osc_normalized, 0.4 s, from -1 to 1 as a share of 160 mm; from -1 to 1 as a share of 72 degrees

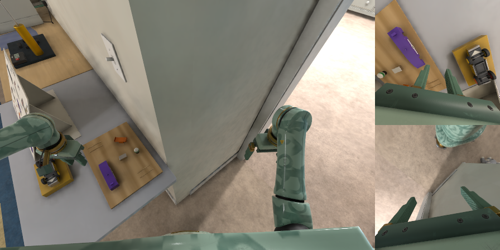R 382 -296 90, 0 0 -100, 0 100 0, 110. L 393 383 88, 0 0 -100, 11 99 0, 38. Base. Camera 121 -3 660, 59 -3 -81, -5 -100 0

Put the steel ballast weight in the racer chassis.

[0.000, 0.000, 0.000, 0.000, 0.000, 0.000, -1.00, 0.190, -0.544, -0.029, 0.001, 0.002, -0.490, 0.31, 0.000, 0.000, 0.000]
